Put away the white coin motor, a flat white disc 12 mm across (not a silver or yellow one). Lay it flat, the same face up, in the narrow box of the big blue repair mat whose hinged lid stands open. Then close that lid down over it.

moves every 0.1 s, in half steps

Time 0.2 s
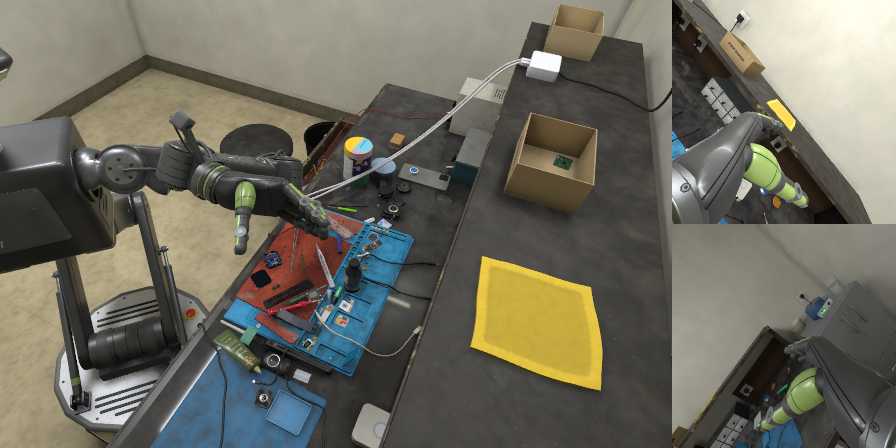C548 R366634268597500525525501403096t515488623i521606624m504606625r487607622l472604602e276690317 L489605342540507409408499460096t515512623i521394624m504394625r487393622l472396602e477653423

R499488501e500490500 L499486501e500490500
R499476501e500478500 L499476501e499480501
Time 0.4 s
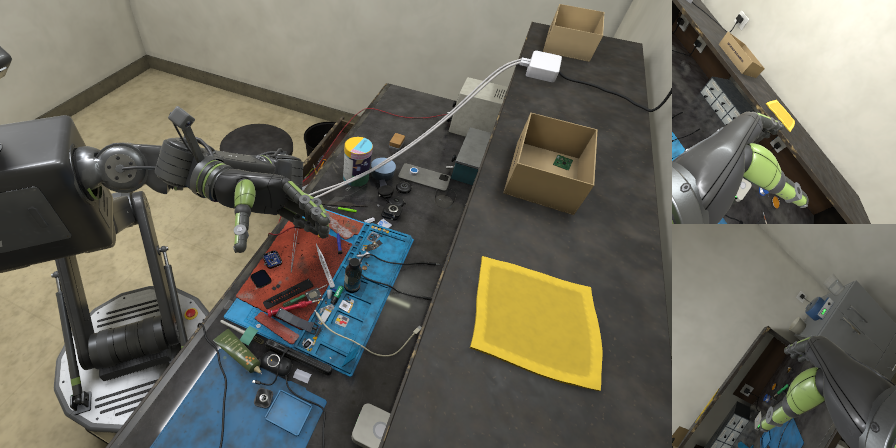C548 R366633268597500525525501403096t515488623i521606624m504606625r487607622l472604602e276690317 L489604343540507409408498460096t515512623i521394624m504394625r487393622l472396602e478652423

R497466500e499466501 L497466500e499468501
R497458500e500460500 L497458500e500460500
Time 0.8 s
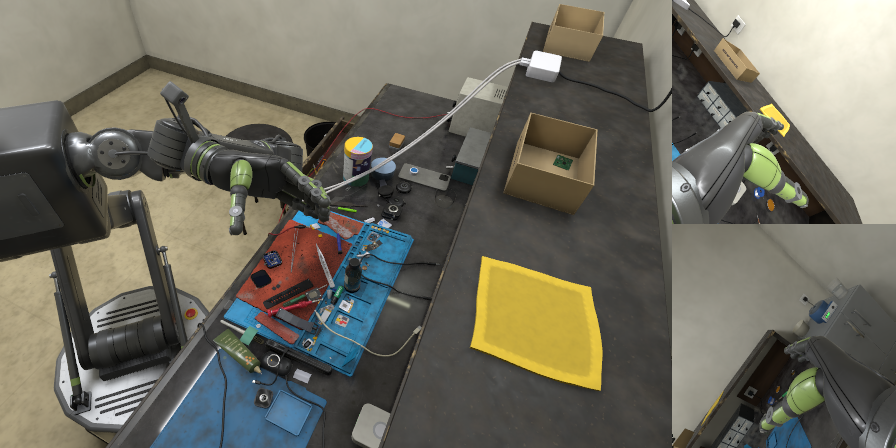C548 R366623268597500525525501403096t515488623i521606624m504606625r487607622l472604602e276681316 L489594342540507409408499460096t515512623i521394624m504394625r487393622l472396602e478643423

R499452501e500456497 L497450503e500454500
R499456501e500458500 L497456503e500458500
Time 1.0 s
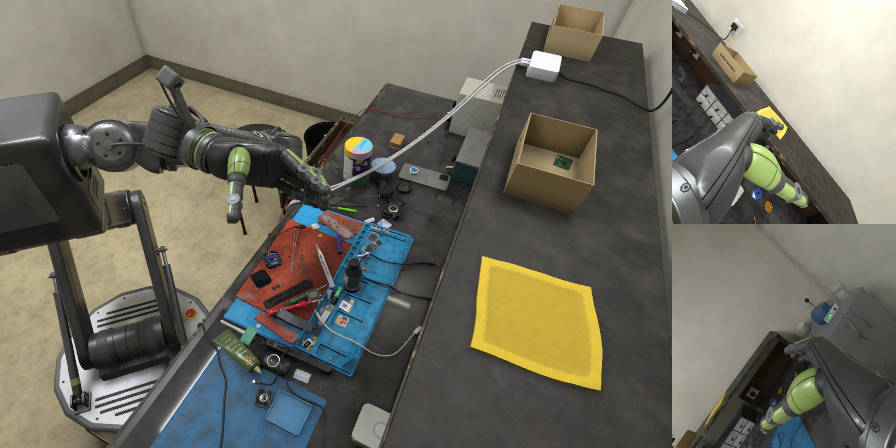C548 R366618268597500525525501403096t515488623i521606624m504606625r487607622l472604602e276676316 L489589343540507409408499460096t515512623i521394624m504394625r487393622l472396602e478637423

R497458500e500458500 L497456500e500460500
R497458500e500460500 L497456500e500460500
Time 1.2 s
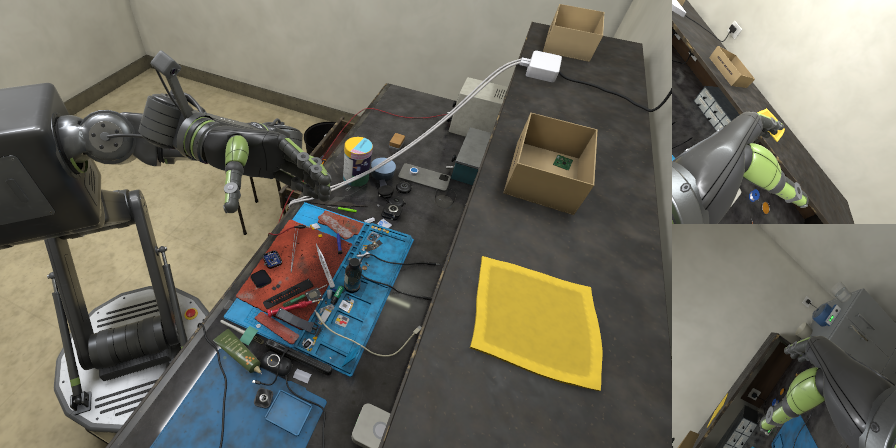C548 R366613268597500525525501403096t515488623i521606624m504606625r487607622l472604602e276671316 L489584342540507409408499460096t515512623i521394624m504394625r487393622l472396602e478633423

R496458501e499460501 L497458500e500460500
R497458503e499460501 L496458501e499460501
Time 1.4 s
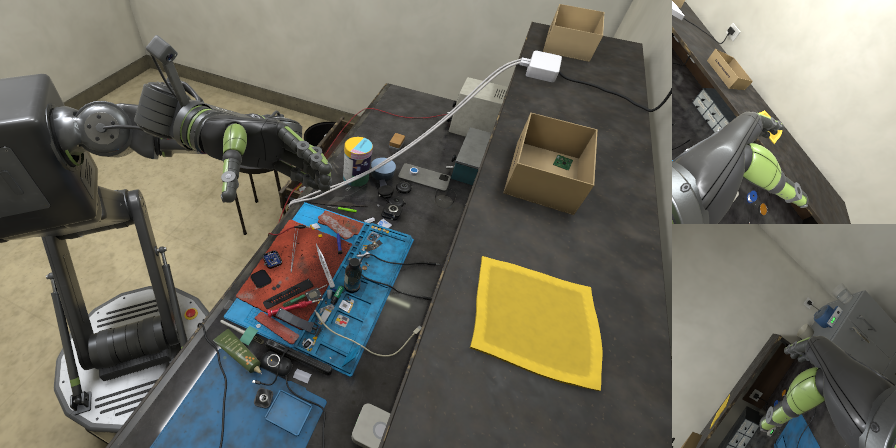C548 R366609268597500525525501403096t515488623i521606624m504606625r487607622l472604602e276667316 L489580342540507409408499460096t515512623i521394624m504394625r487393622l472396602e478628423

R497458503e500460500 L496456501e500460500
R499460501e500462500 L497458503e500462500
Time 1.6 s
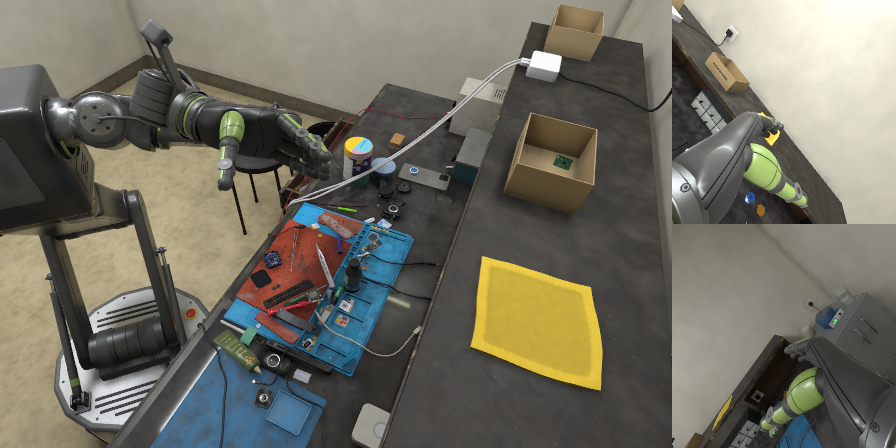C548 R366604268597500525525501403096t515488623i521606624m504606625r487607622l472604602e276662316 L489575342540507409408499460096t515512623i521394624m504394625r487393622l472396602e478623422

R499460501e500462500 L497458503e499462501
R499458501e500460500 L497458503e500460500
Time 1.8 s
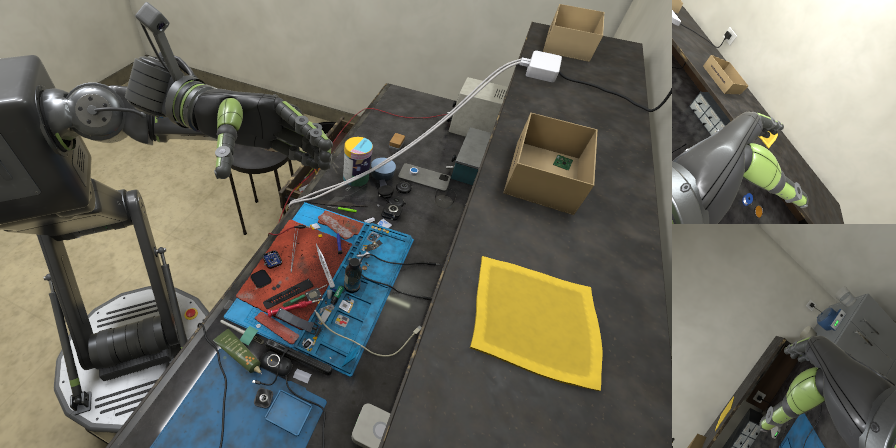C548 R366601268597500525525501403096t515488623i521606624m504606625r487607622l472604602e276658316 L489572342540507409408498460096t515512623i521394624m504394625r487393622l472396602e478619423

R496458501e500460500 L497458500e500460500
R496458501e500460500 L497458500e500460500
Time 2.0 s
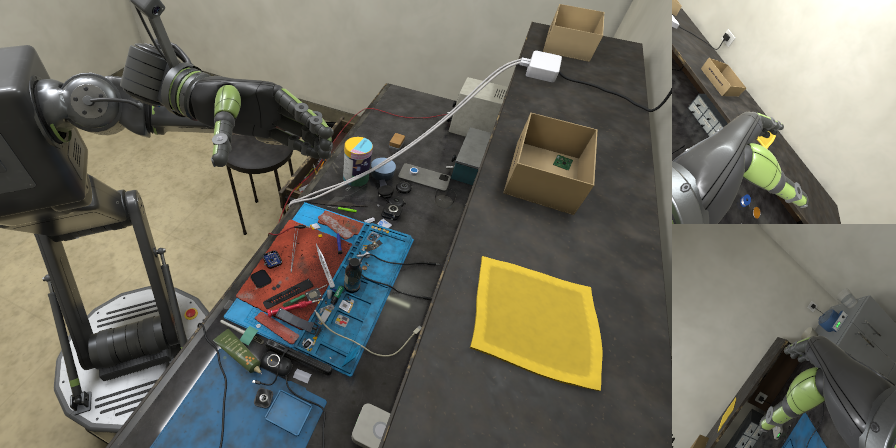C548 R366596268597500525525501403096t515488623i521606624m504606625r487607622l472604602e276653316 L489568342540507409408499460096t515512623i521394624m504394625r487393622l472396602e478615422

R497458503e500460500 L497456503e500460500
R497460503e501462501 L496458504e499462501
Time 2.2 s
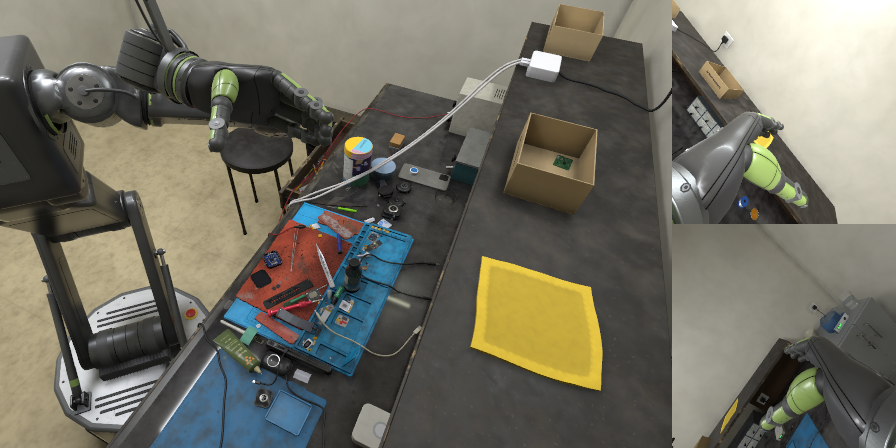C548 R366591268597500525525501403096t515488623i521606624m504606625r487607622l472604602e276649316 L489562342540507409408499460096t515512623i521394624m504394625r487393622l472396602e478610423

R497460503e501462501 L496460501e500462500
R497460503e500462503 L499460501e500464500
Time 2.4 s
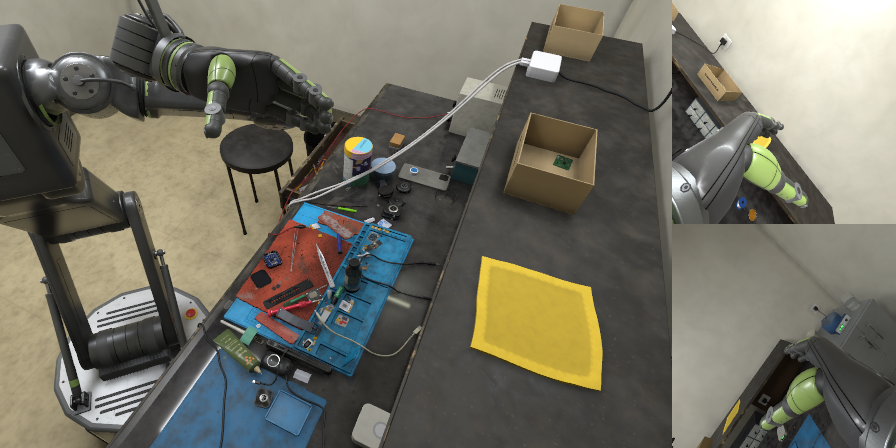C548 R366586268597500525525501403096t515488623i521606624m504606625r487607622l472604602e277644316 L489558342540507409408499460096t515512623i521394624m504394625r487393622l472396602e478606423

R497470500e499466507 L499468501e497472503
R497480500e499476507 L496480501
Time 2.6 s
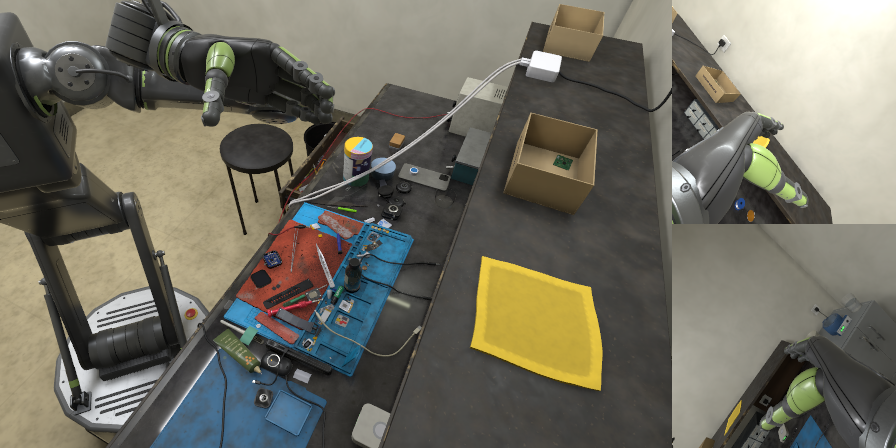C548 R366584267597500525525501403096t515488623i521606624m504606625r487607622l472604602e276640317 L489555342540507409408499460096t515512623i521394624m504394625r487393622l472396602e478602423

L496490501
R497496503 L497496503
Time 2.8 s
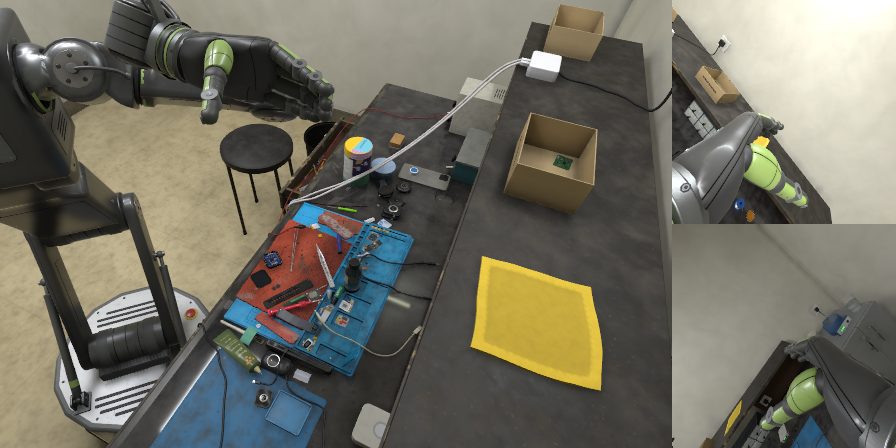C548 R366584267597500525525501403096t515488623i521606624m504606625r487607622l472604602e276639317 L489555342540507409408498460096t515512623i521394624m504394625r487393622l472396602e477601423

hold
hold
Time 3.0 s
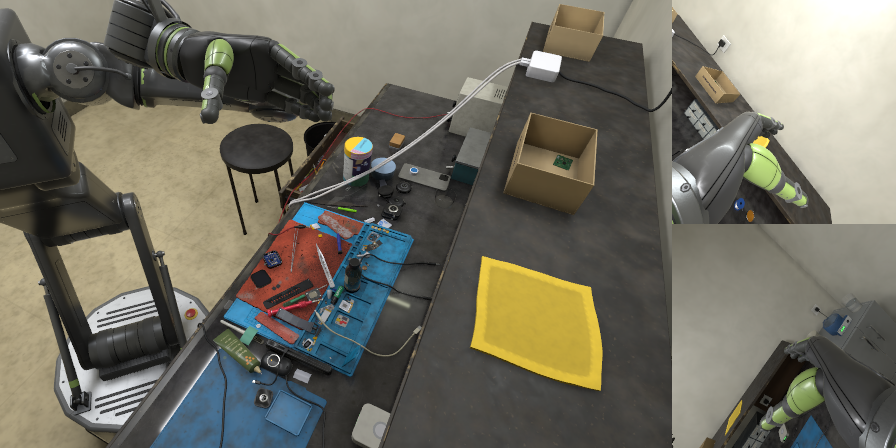C548 R366583268597500525525501403096t515488623i521606624m504606625r487607622l472604602e276639317 L489554342540507409408498460096t515512623i521394624m504394625r487393622l472396602e477602423

hold
hold
Li499500500m500505500r500501500
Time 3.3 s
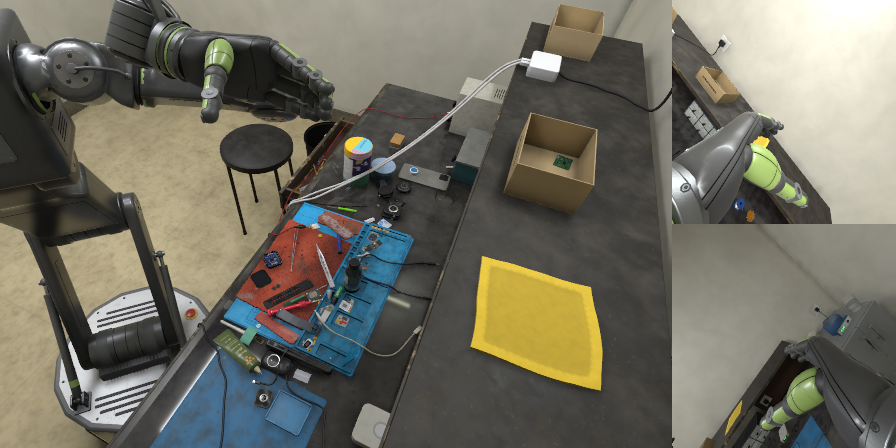C548 R366583268597500525525501403096t515488623i521606624m504606625r487607622l472604602e276639317 L489554342540507409408498460096t515512623i521394624m504394625r487393622l472396602e477601423

Li497500500m500529496r500518501l500505503
Li495500500m501554477r501547490l503533506
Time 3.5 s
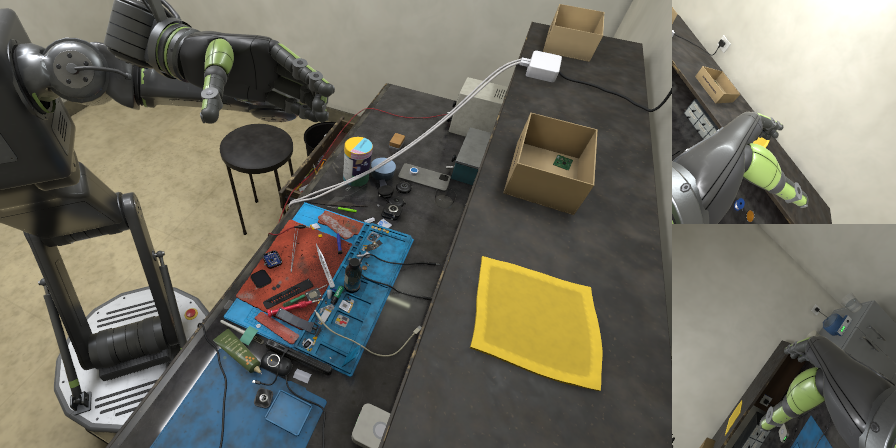C548 R366583268597500525525501403096t515488623i521606624m504606625r487607622l472604602e276639317 L489554342540507409408498460094t515512623i519394624m504412624r487404623l472399604e477601423

Li495500500m502553460r502563461l507560489
Lm502532455r502546449l507558460
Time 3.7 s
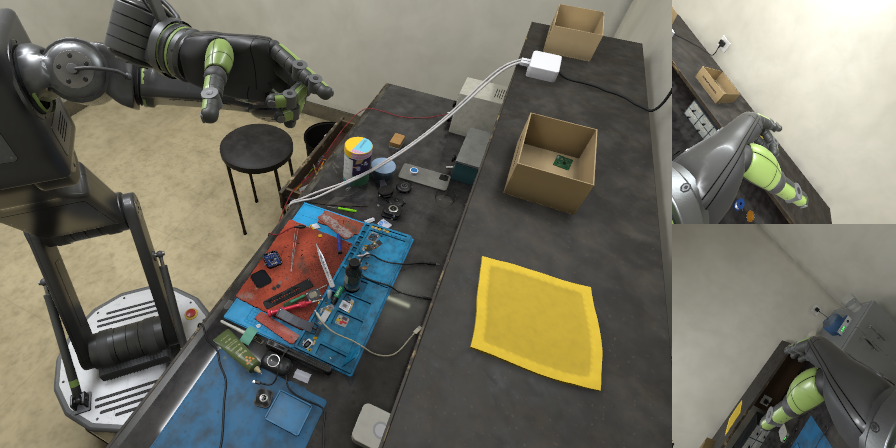C548 R366583268597500525525501403096t515488623i521606624m504606625r487607622l472604602e276639317 L489554342540507409408498460077t515512623i517395624m505445604r488441611l476430608e477601423

Lm501511470r501519456l502531454
Lr501503479l501507471
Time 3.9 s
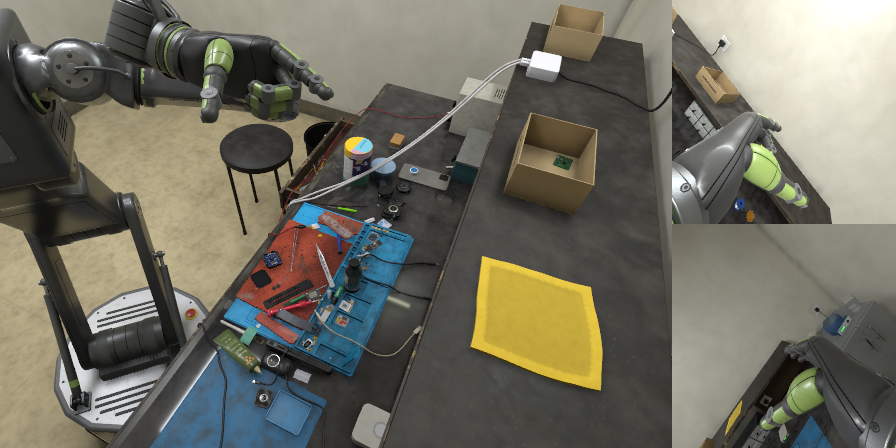C548 R366583268597500525525501403096t515488623i521606624m504606625r487607622l472604602e276639317 L489554342540507409408498460072t515512623i515395624m506456576r489460570l478462567e477601423

Lm500501496r501500494l500499489
Lr501500498l501500496
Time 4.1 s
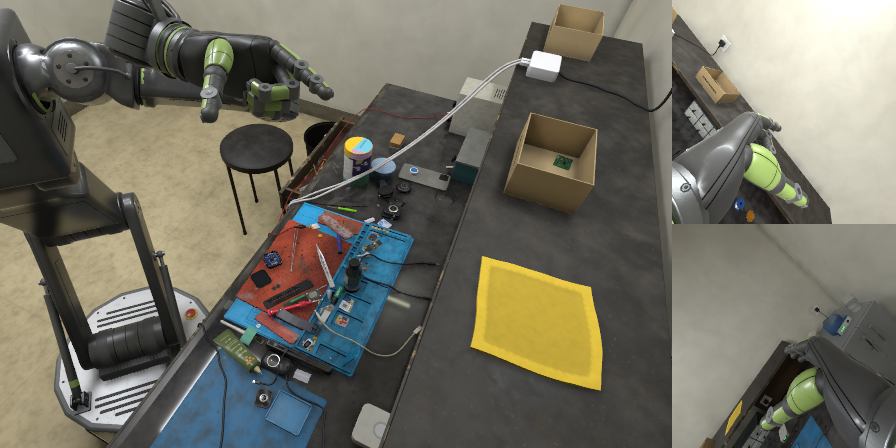C548 R366583268597500525525501403096t515488623i521606624m504606625r487607622l472604602e276639317 L489554342540507409408498460072t515512623i515395624m506456574r490460567l478462562e477601423

L497504503501502499500t500490501i500516501l501499496
L496518501509504497500t500488501i500517498r500500499
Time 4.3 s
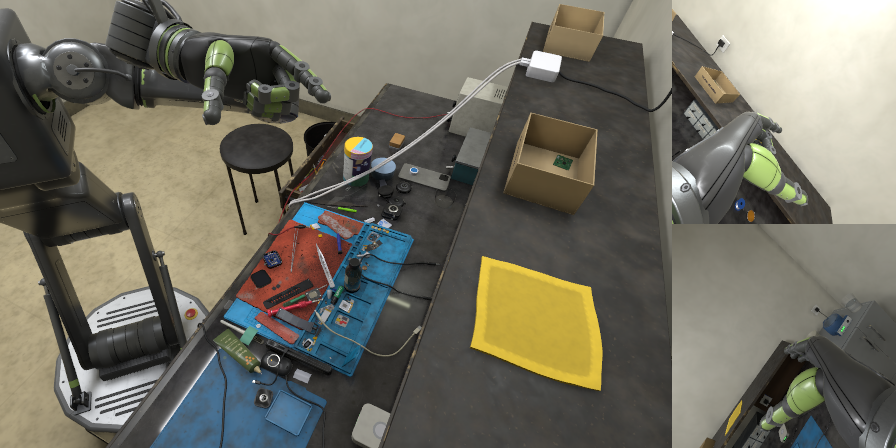C548 R366583268597500525525501403096t515488623i521606624m504606625r487607622l472604602e276639317 L489555342539508408408500461062t515507624i515404625m506457574r490460567l479461560e477602423

L496536499514506494500t500487501i500515496l500500499
L497556500521508493500t500490497i501514483
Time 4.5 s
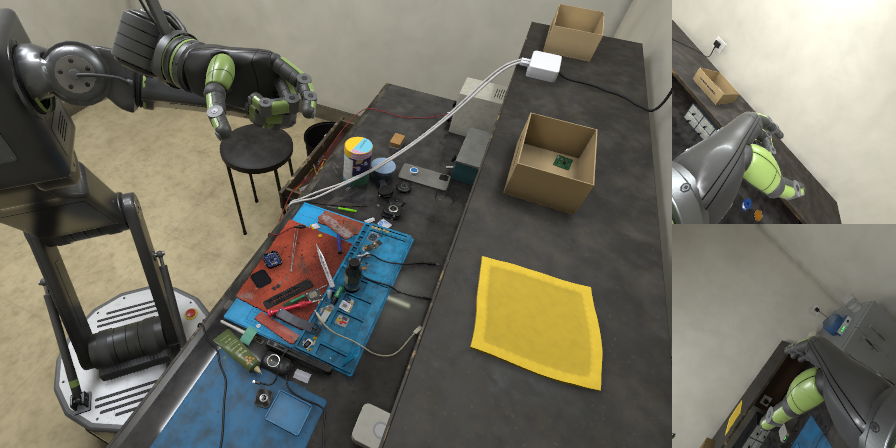C548 R366583268597500525525501403096t515488623i521606624m504606625r487607622l472604602e276639317 L489559342538512408407503463051t515501624i515412622m506457574r490460566l479461559e476606424

L499574501527510490500t500489491i501512485
L497582500530510490500t501487483i501510489
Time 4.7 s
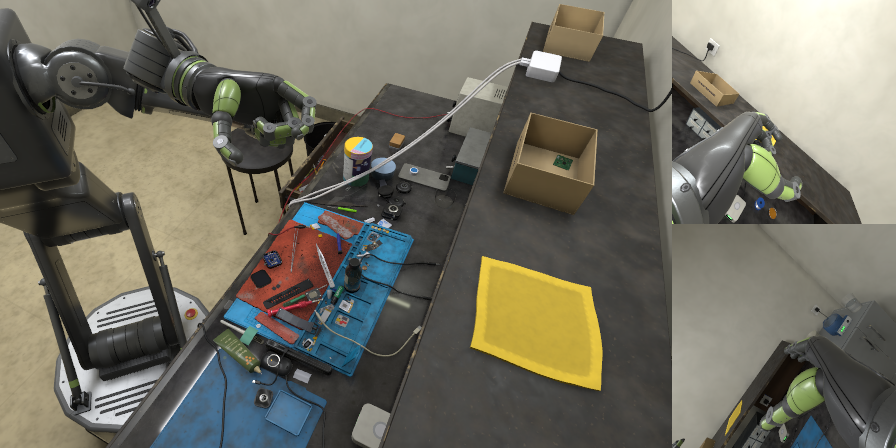C548 R366583268597500525525501403096t515488623i521606624m504606625r487607622l472604602e276639317 L489570342534523409406511468036t516491619i516423609m506457574r490460566l478461560e473615425

L497586500531512489500t500490485i501509497e466562534
L497586500533512488500t500489490i501511499e466552539
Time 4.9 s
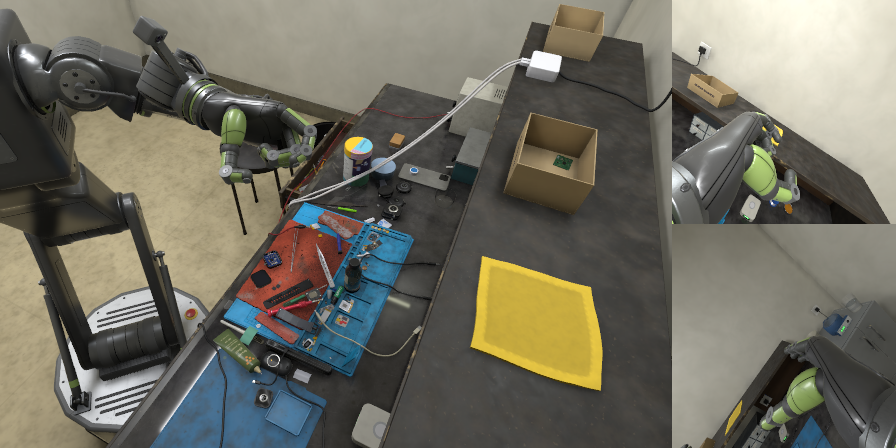C548 R366583268597500525525501403096t515488623i521606624m504606625r487607622l472604602e276639317 L489581342531533411405519474027t516485608i517428608m506457574r490460566l478461560e469622429

L496588499534512489500t501490497i501505500e466544539
L496588499533512490500t502489499i501505500e466534539
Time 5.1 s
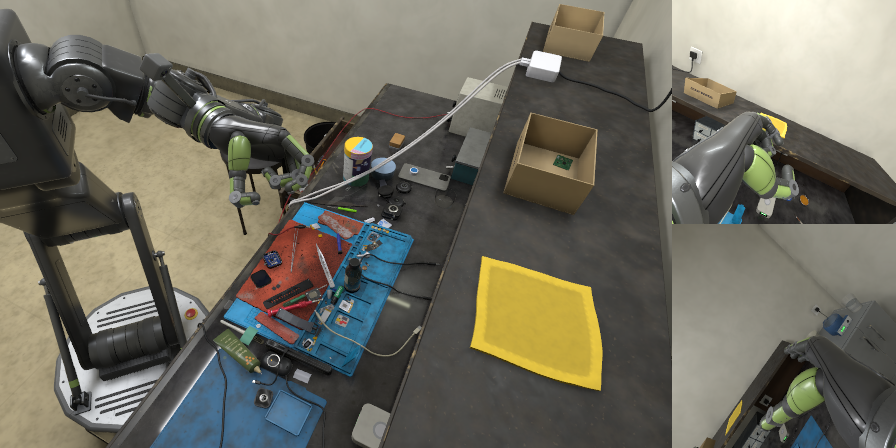C548 R366583268597500525525501403096t515488623i521606624m504606625r487607622l472604602e276639317 L489591342528543414405525481018t516478607i517432608m506457574r490460566l478461560e465627433

L494588500533512490500t500496500i500501500e467526544
L491590503533512490500t500498498i501507497m500500498r500500498l501500499e470518544
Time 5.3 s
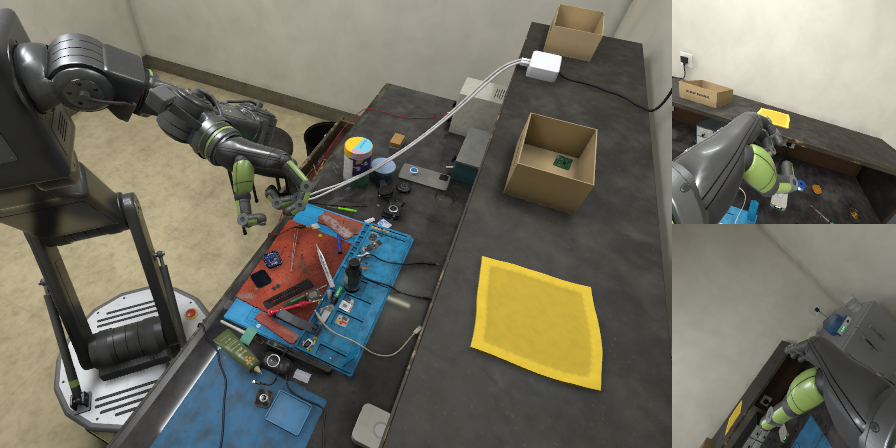C548 R366583268597500525525501403096t515488623i521606624m504606625r487607622l472604602e276639317 L489602342526553419405531489014t517474607i518434608m506457574r490460566l478461560e462630438

L487588507531512489500t500499500i500502500m500500501r499500500l501500500e471512542
L482590510533512490500t501498500m500500501e474508542
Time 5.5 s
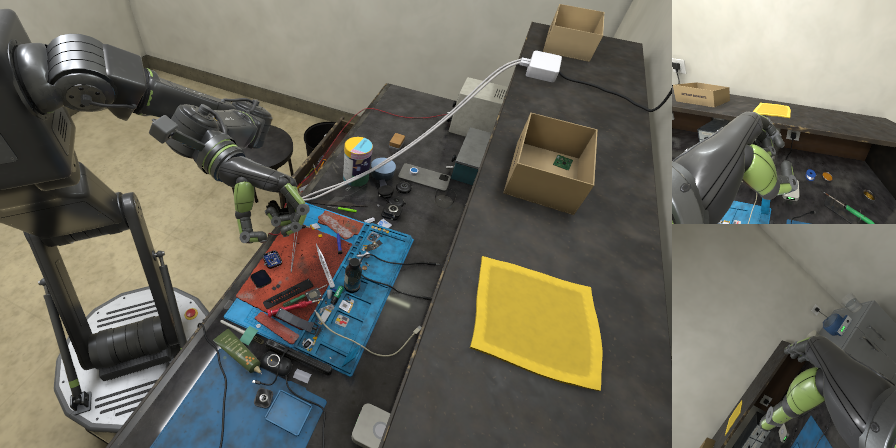C548 R366583268597500525525501403096t515488623i521606624m504606625r487607622l472604602e276639317 L488610342525559424406534496012t517474606i518437606m506457573r490460565l479461559e458632443

L474588514533512490500t501497501r500500501e476502541
L470588518533512490500t500496498i500504498m500500499r500500499l500500499e476498541
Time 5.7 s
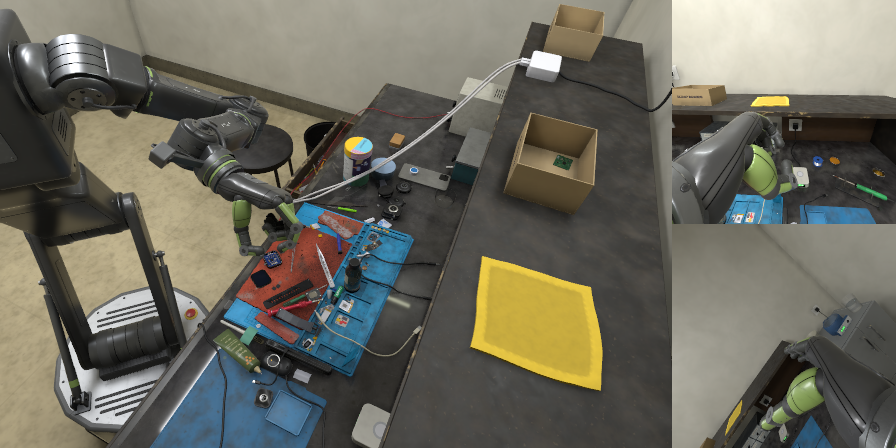C548 R366583268597500525525501403096t515488623i521606624m504606625r487607622l472604602e276639317 L485620344524568431407538505011t518473607i518436608m506457574r490460566l479461559e455632447

L466590522534512489500t500498500i500499500m500499500r501500500l500499500e476496538
L462588524531512489500i500499500l500500501e479494535
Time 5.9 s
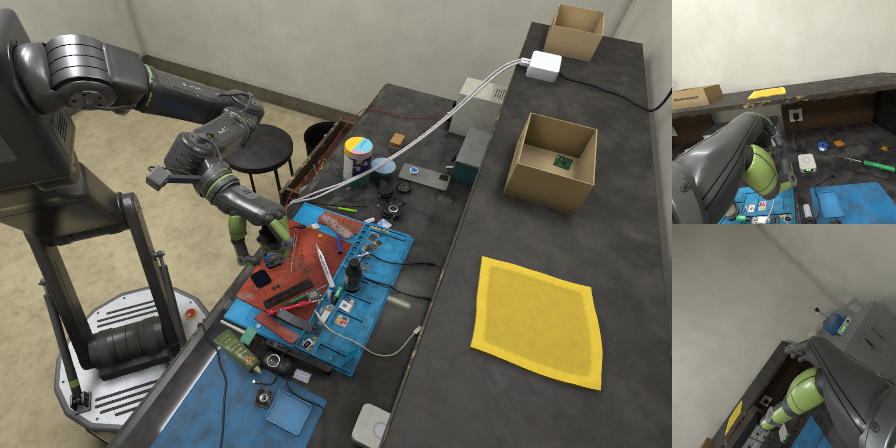C548 R366583268597500525525501403096t515488623i521606624m504606625r487607622l472604602e276639317 L482631346524576439409540514008t517470605i518438607m506457574r490460566l479461559e452632451

L460590525533514490500m500500501r500500501l500500501e481492532
L460590525533514490500e486492525
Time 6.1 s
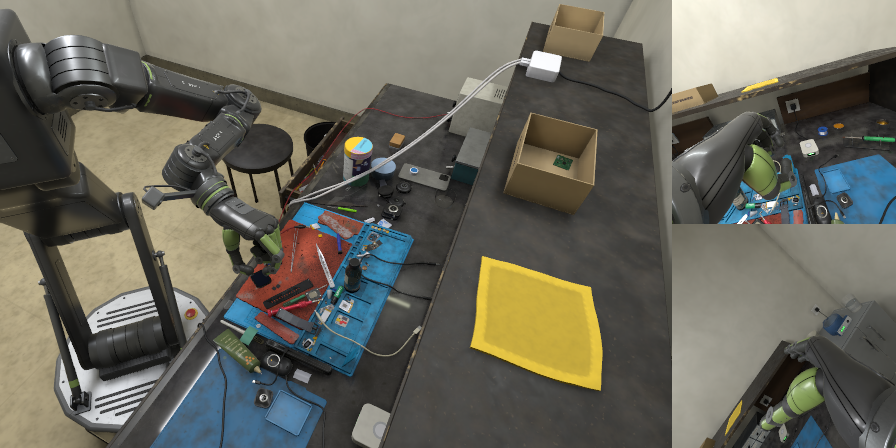C548 R366583268597500525525501403096t515488623i521606624m504606625r487607622l472604602e276639317 L477644350524583450413541526009t517470606i518435607m506456574r490460566l479461560e450631455

L459590527533512490500e487494518
L460590528533512490500e491496511
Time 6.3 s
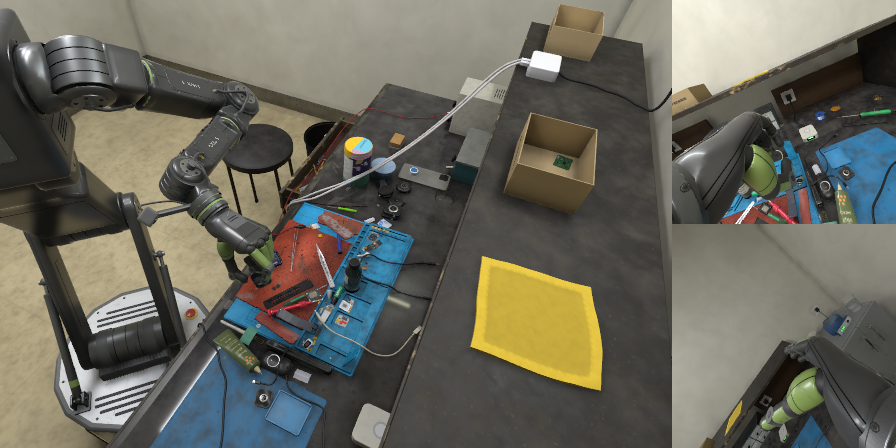C548 R366583268597500525525501403096t515488623i521606624m504606625r487607622l472604602e276639317 L472655353525588460416540535009t517470607i518435607m506457575r490460566l479461560e448631457

L463584525530512490500e491502506
L466578522527510490500e494506500
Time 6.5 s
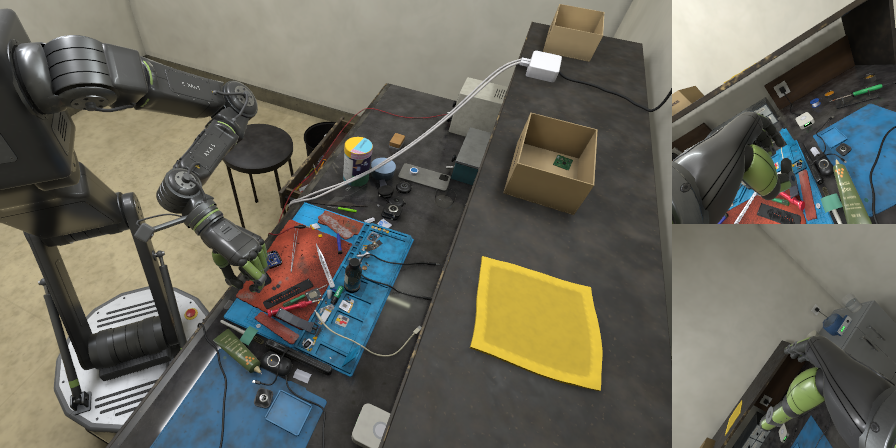C548 R366583268597500525525501403096t515488623i521606624m504606625r487607622l472604602e276639317 L469662355527590467418539542009t517470607i518435607m506457575r490460566l479461560e447631458

L470562518523508492500
L480544514517506494500
